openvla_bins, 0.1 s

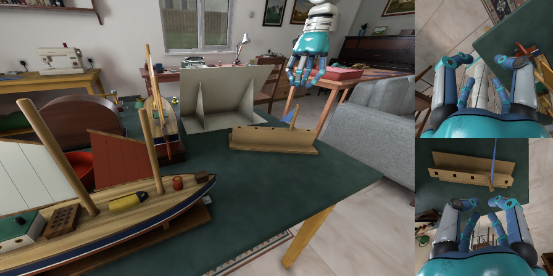R 281 -166 463, -1 88 48, 72 34 -61, 26, tips 0 -19 123, 19 0 123, 0 20 123, -20 0 123. L -406 177 78, 0 85 53, -54 -45 71, 53, tips 0 33 123, 33 0 123, 0 -34 123, -33 0 123. Base. Head -28 32. Camera 338, 0 -85 -53

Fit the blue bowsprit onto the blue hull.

132 129 131 128 134 132 52 128 128 128 128 128 128 128 128 128 128 128 128 128 128 128 128 128 128 108 128 128 128 128 128 128 128 128 128 128 128 128 128 128 128 128 128
